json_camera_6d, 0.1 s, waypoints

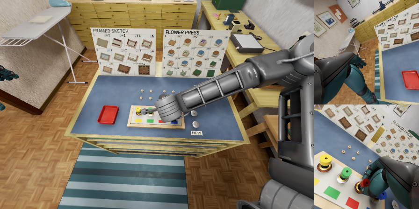R 28 27 557, 1 54 84, 7 -84 53, 19, tips 15 29 124, 24 62 125, 6 63 125, -10 43 55. L -412 -41 283, 0 53 85, 41 77 -49, 96, tips 15 12 123, 21 -106 124, 4 -106 125, -13 -107 122. Base. Head -24 58. Camera 1431, 0 -53 -85
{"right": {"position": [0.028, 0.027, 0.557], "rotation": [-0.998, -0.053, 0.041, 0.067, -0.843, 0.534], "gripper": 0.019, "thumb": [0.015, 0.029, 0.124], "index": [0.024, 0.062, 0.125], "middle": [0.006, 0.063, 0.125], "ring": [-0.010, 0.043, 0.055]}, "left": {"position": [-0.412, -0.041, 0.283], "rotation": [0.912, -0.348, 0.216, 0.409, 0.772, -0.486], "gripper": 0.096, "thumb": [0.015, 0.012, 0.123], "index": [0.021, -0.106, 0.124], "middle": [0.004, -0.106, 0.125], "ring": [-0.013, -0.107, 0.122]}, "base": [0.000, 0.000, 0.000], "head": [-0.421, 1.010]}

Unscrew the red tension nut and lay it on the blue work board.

{"right": {"position": [0.028, 0.027, 0.557], "rotation": [-0.829, 0.474, -0.298, -0.560, -0.698, 0.446], "gripper": 0.005, "thumb": [0.016, 0.048, 0.118], "index": [0.022, 0.054, 0.123], "middle": [0.006, 0.054, 0.122], "ring": [-0.010, 0.043, 0.056]}, "left": {"position": [-0.412, -0.041, 0.283], "rotation": [0.912, -0.347, 0.217, 0.409, 0.772, -0.486], "gripper": 0.096, "thumb": [0.015, 0.012, 0.123], "index": [0.021, -0.106, 0.124], "middle": [0.004, -0.106, 0.125], "ring": [-0.013, -0.107, 0.122]}, "base": [0.000, 0.000, 0.000], "head": [-0.415, 1.008]}
